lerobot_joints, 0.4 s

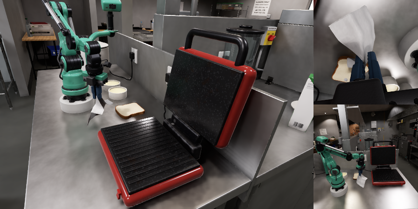R joints 31 -17 118 3 97 59, 174 -93 124, -8 10 -99, -100 -1 8, 6. Camera 558 -638 421, -24 86 -45, 95 29 5
{"j1.pos": 30.7, "j2.pos": -16.5, "j3.pos": 118.3, "j4.pos": 2.7, "j5.pos": 97.1, "j6.pos": 59.4, "grip.pos": 8}

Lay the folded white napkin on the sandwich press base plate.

{"j1.pos": 30.4, "j2.pos": -18.2, "j3.pos": 114.2, "j4.pos": 2.3, "j5.pos": 97.2, "j6.pos": 58.3, "grip.pos": 0}
